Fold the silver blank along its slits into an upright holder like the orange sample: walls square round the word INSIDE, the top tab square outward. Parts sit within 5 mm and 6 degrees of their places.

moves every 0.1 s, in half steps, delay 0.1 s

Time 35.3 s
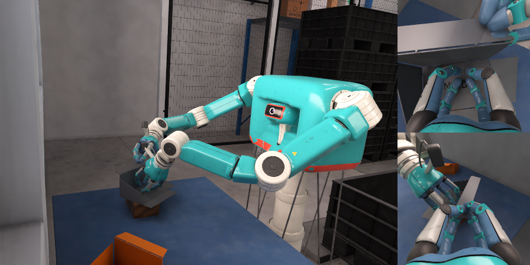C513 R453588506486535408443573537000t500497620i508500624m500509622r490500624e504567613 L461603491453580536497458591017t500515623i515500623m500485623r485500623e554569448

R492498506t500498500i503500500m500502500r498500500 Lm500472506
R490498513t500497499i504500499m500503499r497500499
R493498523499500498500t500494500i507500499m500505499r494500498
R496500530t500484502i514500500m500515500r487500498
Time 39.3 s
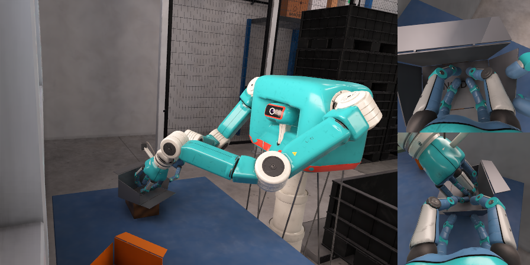C513 R471596503451537421452565560040t500476623i524500623m500529624r471500624e528594608 L460603490452580536498458591018t500515623i515500623m500484623r485500624e554569448

Rm500487496r513500496 Lr475500505
R493494490496500502500m500490498 Lm500479506
Rm500494499
R494496492m500497500r504500499
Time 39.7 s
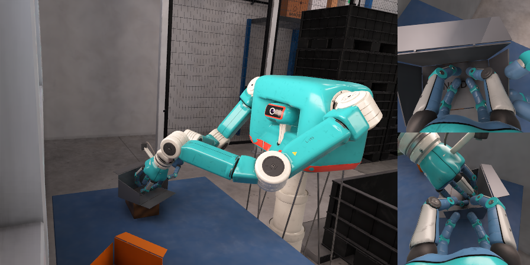C513 R471595502451535420452565559030t500476623i524500623m500519621r481500621e528593607 L460603490452580536498458591017t500515623i515500623m500484623r485500624e554569448

Rm500498500r501500500 Lm500480506
Rm500500501r498500501
Rm500501501r497500502
R496496495t500504500i496500500m500498502r500500502 L507534501
R502494504t500505500i495500500m500499502r500500502e495496509 L508516499m500481506r476500505
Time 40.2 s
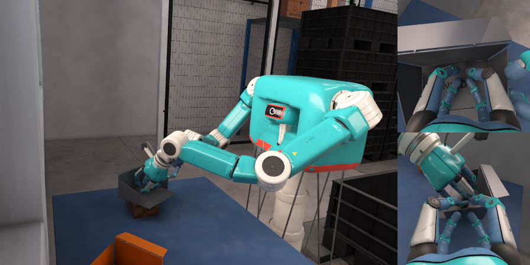C513 R471595502451535420452565558030t500476623i524500623m500519621r483500621e528594607 L460603490452580536497458591017t500515623i515500623m500484623r485500624e554569448

R505490511502500499500t500505500m500498502r501500502 L507498497502500495500
R502480510509500496500t500505500i495500500m500496500r503500501 L509488490504498500500m500483505
R500468504516500491500t500505500i495500500 L512484484505496507500m500486503r484500503
R497462497520500487500i495500500m500497500 L525486472507496510500m500494501r492500501
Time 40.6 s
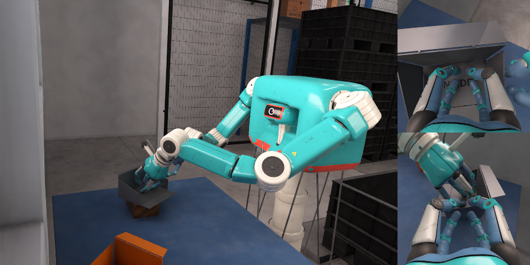C513 R471593503451538421452564560023t500482623i520500623m500517623r483500623e526592609 L461600489453580537497457590027t500515623i515500623m500474628r472500627e554569446

R493466494525500482500t500505498i492500497m500492497r508500497 L539486459509496509500m500501499r500500499
R491480484529500483500t500501500i498500500m500499500r501500500 L551486451509498511500m500513496r514500497e560540452
R486492473529500483500r499500500 L556488449507498512500m500515495r518500496e567540453
R479500461529500483500r497500501 L553492452507496512500m500513496r516500496e567534458
